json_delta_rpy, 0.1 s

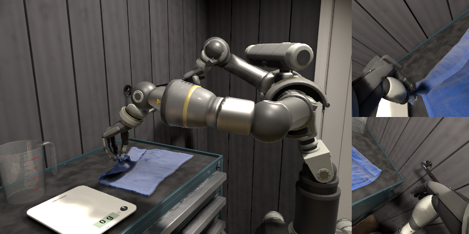R 544 16 1161, 0 0 -100, 100 0 0, 81, tips 13 -10 103, 18 89 104, 3 90 105, -11 90 102, -24 88 86. L 664 455 1056, 0 0 -100, -100 7 0, 0, tips 11 -30 106, 15 -44 106, 2 -43 106, -10 -39 102, -23 -40 92. Camera 308 1177 1353, 24 -94 -23, -97 -24 -2

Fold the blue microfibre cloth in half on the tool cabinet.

{"left": {"position": {"x": -8.2, "y": 4.2, "z": -4.1}, "rotation": {"roll": 0.1, "pitch": -0.1, "yaw": -3.4}, "grip": 0.00}}
